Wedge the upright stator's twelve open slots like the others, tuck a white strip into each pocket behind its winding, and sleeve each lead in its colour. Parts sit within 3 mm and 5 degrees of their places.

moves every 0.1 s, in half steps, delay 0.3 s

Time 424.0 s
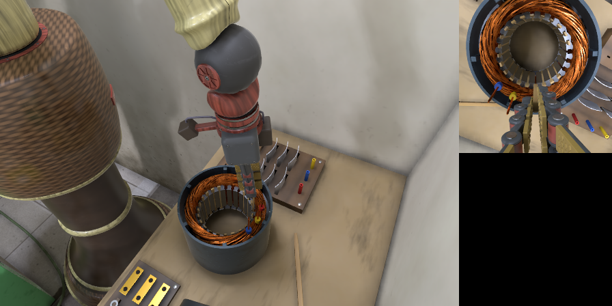C549 R505624333511599499500501600006e445466360

R494542502
R494526504
hold
R494508504
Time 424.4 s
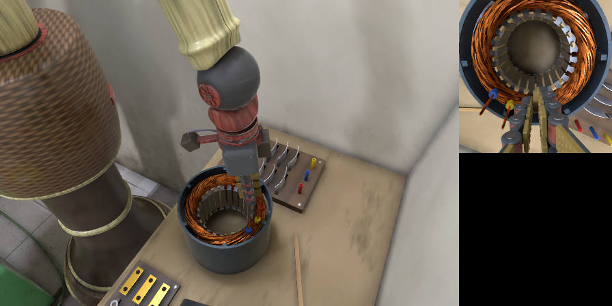C549 R505631333511599499500501600006e448471359

hold
hold
R494506504500500502510
R494506504500500502505
hold
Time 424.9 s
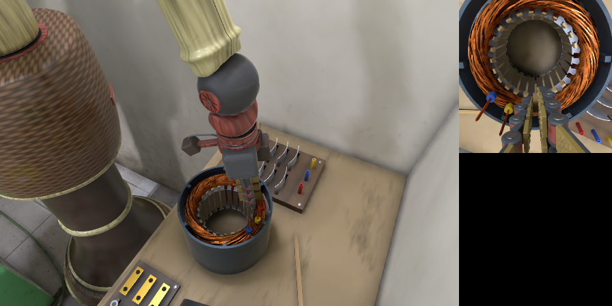C549 R505632333511599499500501600006e449472359

R494506502
R498490500
R498478500
R500468500
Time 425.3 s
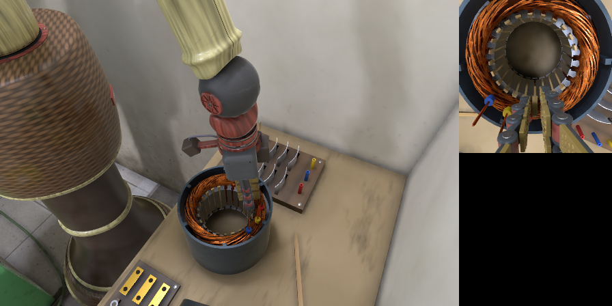C549 R505634333510599499500501600016e449473359

R498468500
R496474500500500502489
R490486498502500508500
R486494495502500512500
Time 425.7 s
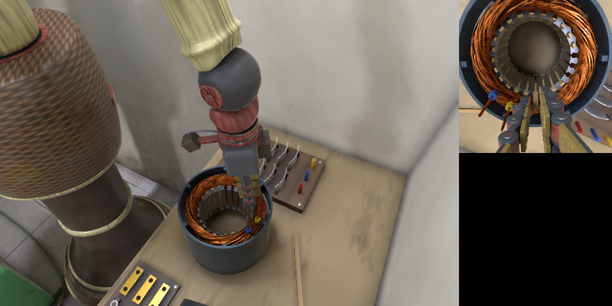C549 R505629333511599499500501600011e447469360

R484500495501500514500
R486498497500500512500
hold
R496500502
